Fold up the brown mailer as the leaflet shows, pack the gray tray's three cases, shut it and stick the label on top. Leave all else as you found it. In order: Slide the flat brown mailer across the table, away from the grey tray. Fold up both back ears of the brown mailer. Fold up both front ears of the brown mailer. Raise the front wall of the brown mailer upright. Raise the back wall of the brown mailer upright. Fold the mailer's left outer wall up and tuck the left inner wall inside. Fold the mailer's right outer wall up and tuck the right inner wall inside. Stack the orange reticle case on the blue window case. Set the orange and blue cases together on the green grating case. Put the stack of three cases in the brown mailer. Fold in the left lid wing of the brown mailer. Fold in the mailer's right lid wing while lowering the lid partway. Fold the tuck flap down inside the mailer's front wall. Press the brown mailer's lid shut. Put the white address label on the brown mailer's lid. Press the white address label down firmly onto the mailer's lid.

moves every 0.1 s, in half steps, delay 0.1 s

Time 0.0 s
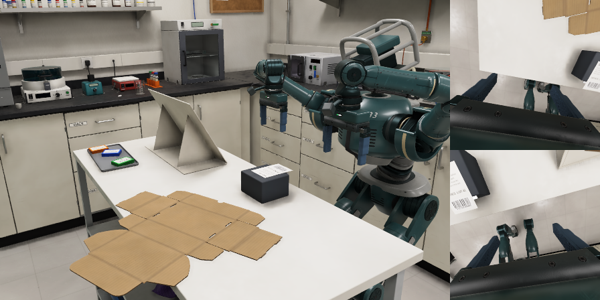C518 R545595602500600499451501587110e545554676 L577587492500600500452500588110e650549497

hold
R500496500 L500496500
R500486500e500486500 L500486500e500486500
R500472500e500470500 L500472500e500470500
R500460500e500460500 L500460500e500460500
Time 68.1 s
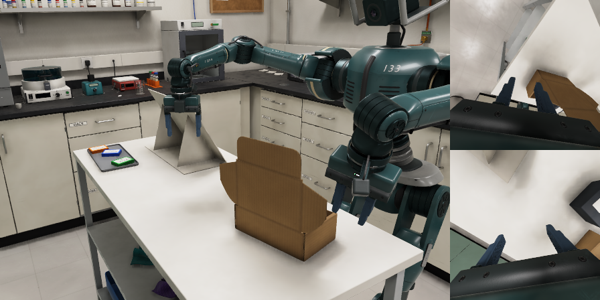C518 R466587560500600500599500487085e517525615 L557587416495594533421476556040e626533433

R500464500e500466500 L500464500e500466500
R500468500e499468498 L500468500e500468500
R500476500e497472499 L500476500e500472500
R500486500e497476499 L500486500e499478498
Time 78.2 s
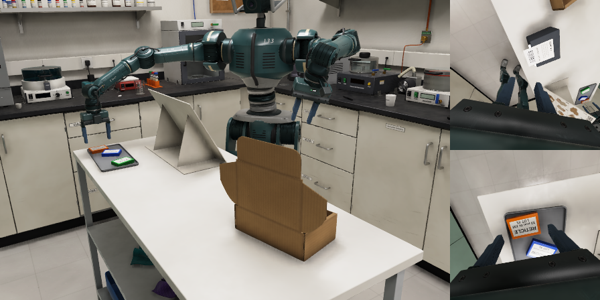C518 R357624668500600500583500556091e410540713 L559577552477594525403476503040e608522605

R498540501
R500528500
R500514500500500500494
R500504500
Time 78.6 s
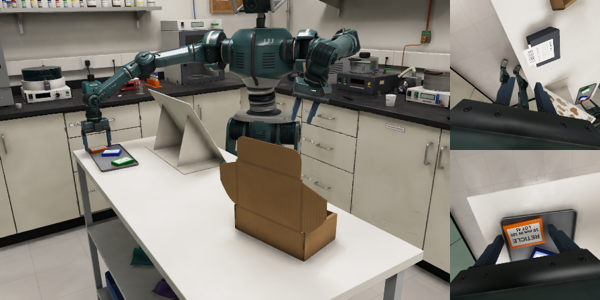C518 R357633668500600500583500556091e411545708 L559577552477594525403476503040e608522605

R500504500500500500494
R500504500502500499494
R503504501501500497494
R503504501501500497494
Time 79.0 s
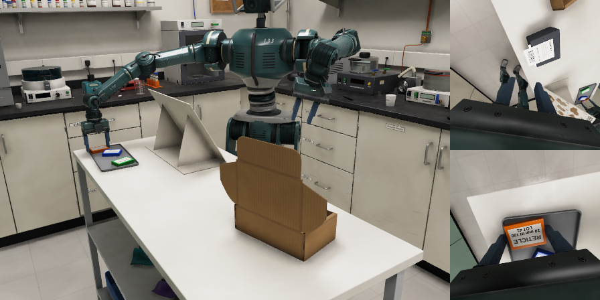C518 R357633668499600500583501556079e411545708 L559577552477594525403476503040e608522605

hold
R501504502502498499494
hold
hold
R501502502
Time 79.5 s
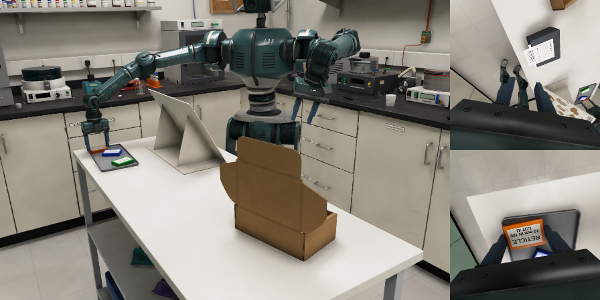C518 R357633668500600500583500556074e411545708 L559577552477594525403476503040e608522605

R501492502
R504478500502502499500
R517452500500514500500
R532438499500528500500
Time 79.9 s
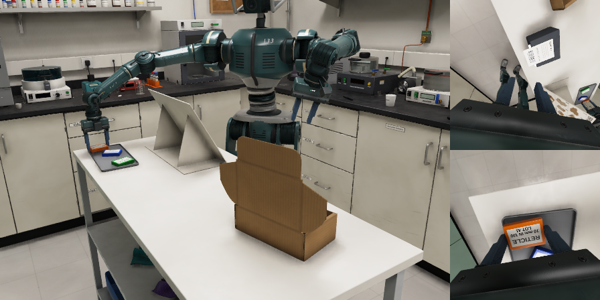C518 R358630668500600501584500555074e411544709 L559577552477594525403476502040e608522605

R549456499500544500500
R563486498500554500500
R570500497498558501500
R563502498498556501500
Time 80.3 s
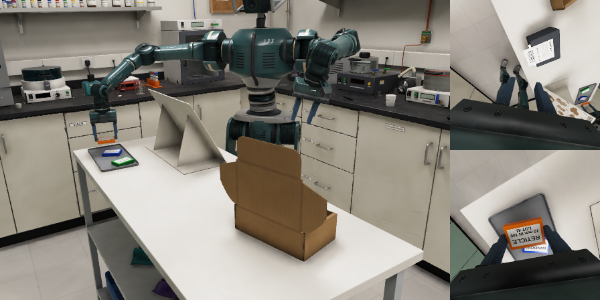C518 R369622667500600500597500523074e409536721 L559577552477594525403476502040e608522605

R538500499500536500500
R513500500
R502500499499502498500
hold
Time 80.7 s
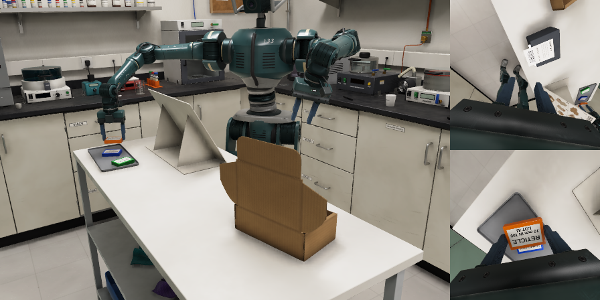C518 R376623667500600500600500502074e410535726 L559577552477594525403476503040e608522605

R499500496
R499502470
R500506442500502500500
R499522441
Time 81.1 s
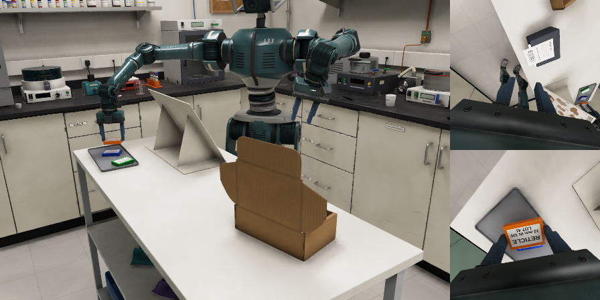C518 R376623663500600500600500502074e409535724 L559577553477594525403476503040e608522605

R499536453
R499532475
R499520492500500500517
hold
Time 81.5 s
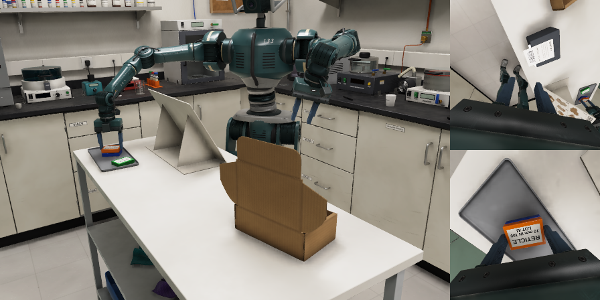C518 R376629654500600500600500501074e410538711 L559577552477594525403476503040e608522605

hold
hold
hold
hold
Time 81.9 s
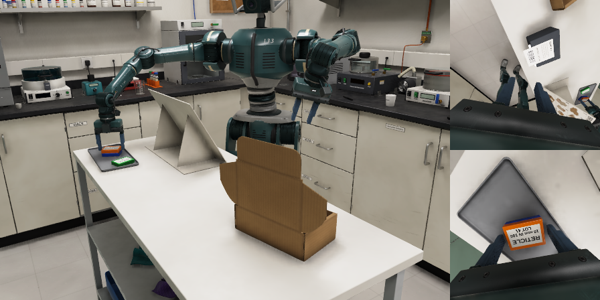C518 R376630654500600500600500501091e410539711 L559577552477594525403476503040e608522605

R500502500
R500512500
R500524500
R500526500
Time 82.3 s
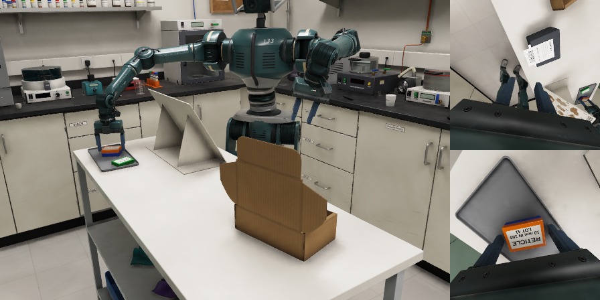C518 R376632654500600500600500501091e410539710 L559577552477594525403476502040e608522605

R500520500500500500494
hold
R500502500498500501494
hold
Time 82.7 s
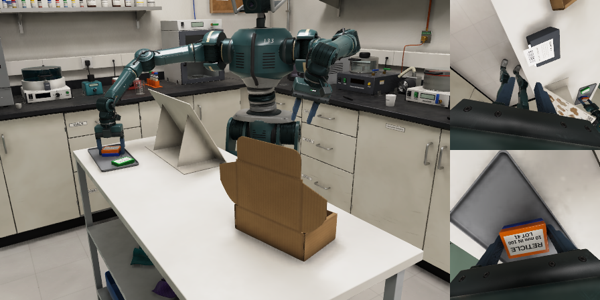C518 R376635654500600500600500501081e411542708 L559577552477594525403476503040e608522605

R500500500500500500494
hold
R500500500500500500494
hold
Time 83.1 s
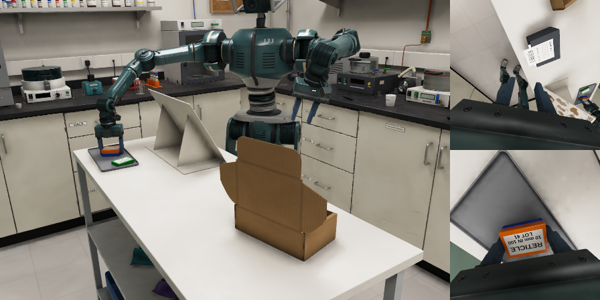C518 R376635654500600500600500501075e411541709 L559577552477594525403476503040e608522605

R501498502
R500488500
R501474497500498500500
R504452488500486500500
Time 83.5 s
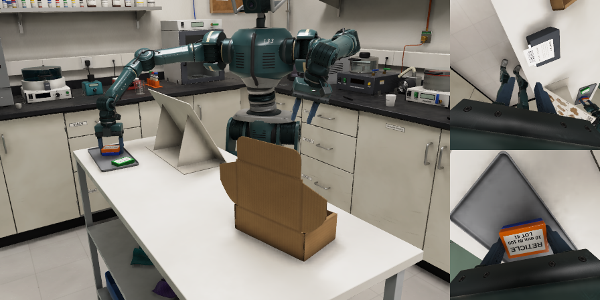C518 R376633654500600500600500501075e410541709 L559577552477594525403476503040e608522605

R508438476500472500500
R514454463500456500500
R517482455502444499500
R518496451502440499500
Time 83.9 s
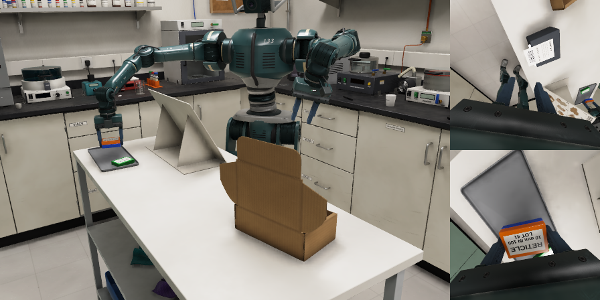C518 R378623648500600500596500527075e410537710 L559577552477594525403476503040e608522605

R520498450500440500500
R520496450498440501500
R517496455499446498500
R511498472499466498500
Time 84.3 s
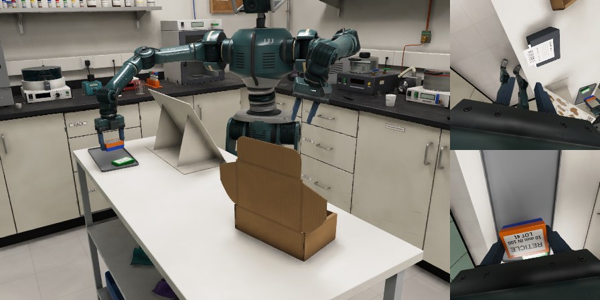C518 R383623638500600500574500567075e412538701 L559577552477594525403476503040e608522605

R503500490500488500500
hold
hold
R518504485
